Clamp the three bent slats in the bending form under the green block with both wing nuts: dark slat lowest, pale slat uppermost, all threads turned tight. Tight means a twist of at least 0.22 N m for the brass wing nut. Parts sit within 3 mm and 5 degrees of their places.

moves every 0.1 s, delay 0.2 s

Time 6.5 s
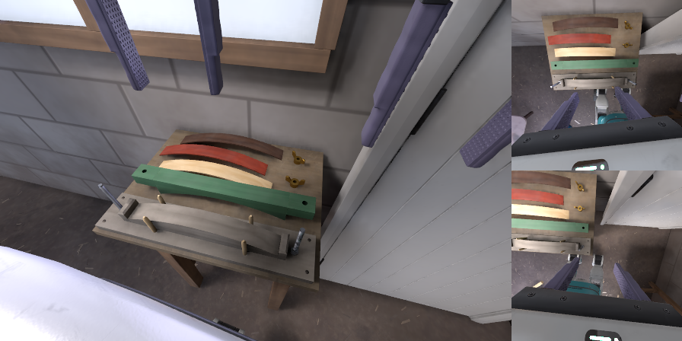C548 R541539290500600500595500468074e592473235 L476533316500600502600500493087e407480287 E518548

R489549490e499505512 L501547541503470498500
R492535493500500501500e498504509 L501548541502471498500
R495522496e498502506 L500547541503471497500e505521520
R498510498 L500547542503470497500e505524522
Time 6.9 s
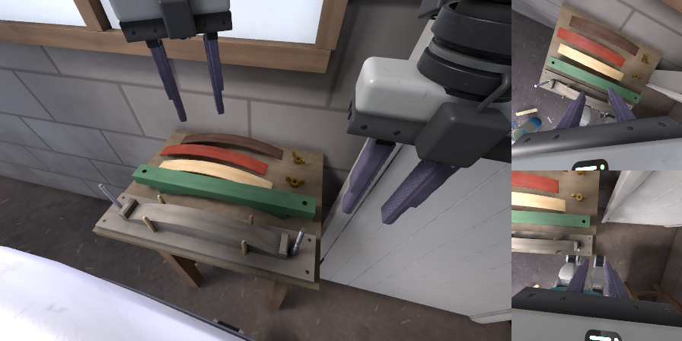C548 R537562286501600500595499468037e592475239 L476554334501600505593497536055e407488297 E518548

L500548542503470497500e506527522
L501548541503471496500e509526521
L502547542503471496500e509530521
L501547542503471496500
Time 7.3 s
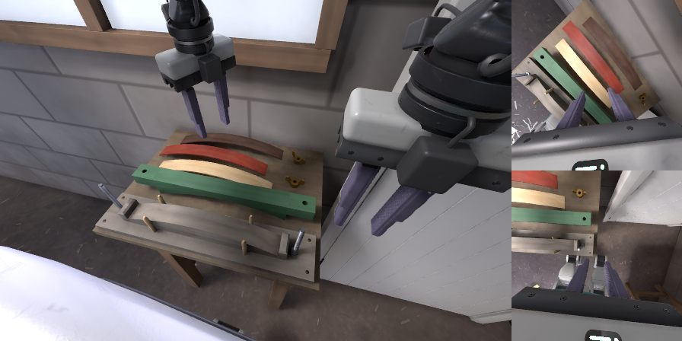C548 R536566285500600500595500468037e592476240 L476575352502600509568492573055e411498306 E518548

L501546542503472496500
L504536544502478496500
R500500500 L507524545502486497500
L507512536502493499500
